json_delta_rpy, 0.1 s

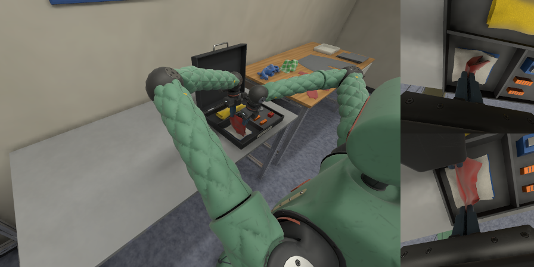R 565 -296 130, 17 -6 -98, -3 -100 5, 3. L 659 -299 129, -18 -1 -98, -4 -100 2, 3. Base. Camera 144 409 772, 54 -48 -69, -64 -77 4

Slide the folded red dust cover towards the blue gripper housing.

{"right": {"position": {"x": 0.0, "y": -1.6, "z": 7.4}, "rotation": {"roll": 0.8, "pitch": 0.0, "yaw": 0.5}, "grip": 0.00}, "left": {"position": {"x": -0.7, "y": -0.7, "z": 8.0}, "rotation": {"roll": 0.4, "pitch": 0.0, "yaw": 0.8}, "grip": 0.05}}
